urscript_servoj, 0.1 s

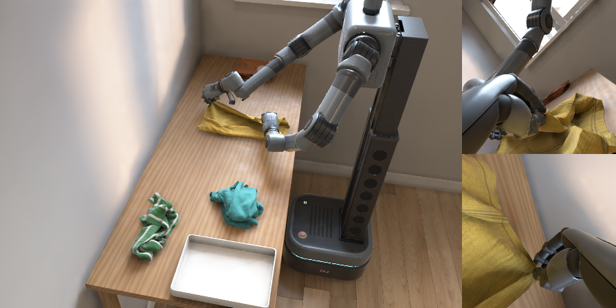R joints 45 10 -63 50 -4 -63 48, 683 -95 52, 10 -54 -83, 98 19 0, 0, tips 16 46 120, 25 58 124, 6 59 124, -13 53 121. L joints 26 58 -88 101 30 36 4, 379 39 61, 20 -69 -69, -18 67 -72, 0, tips 16 -45 120, 25 -59 124, 6 -58 124, -13 -55 122. Torso joints 824. Base. Camera 265 1555 1208, 14 -73 -66, -98 -20 1
servoj([0.7821, 0.1829, -1.0986, 0.8732, -0.0772, -1.0941, 0.8306]) # right
rq_move(255) # right
set_thumb([0.016, 0.046, 0.120]) # right
set_index([0.025, 0.058, 0.124]) # right
set_middle([0.006, 0.059, 0.124]) # right
set_ring([-0.013, 0.053, 0.121]) # right
servoj([0.4472, 1.0185, -1.5373, 1.7601, 0.5245, 0.6229, 0.0723]) # left
rq_move(255) # left
set_thumb([0.016, -0.045, 0.120]) # left
set_index([0.025, -0.059, 0.124]) # left
set_middle([0.006, -0.058, 0.124]) # left
set_ring([-0.013, -0.055, 0.122]) # left
set_torso([0.824])
set_base([0.000, 0.000, 0.0000])

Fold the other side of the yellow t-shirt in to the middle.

servoj([0.7807, 0.1847, -1.1002, 0.8674, -0.0806, -1.0883, 0.8324]) # right
set_thumb([0.021, 0.070, 0.107]) # right
set_index([0.023, 0.039, 0.116]) # right
set_middle([0.006, 0.049, 0.120]) # right
servoj([0.4471, 1.0239, -1.5404, 1.7604, 0.5227, 0.6206, 0.0755]) # left
set_thumb([0.022, -0.069, 0.107]) # left
set_index([0.023, -0.040, 0.116]) # left
set_middle([0.006, -0.049, 0.119]) # left
set_ring([-0.013, -0.054, 0.121]) # left
set_base([0.000, 0.000, 0.0001])
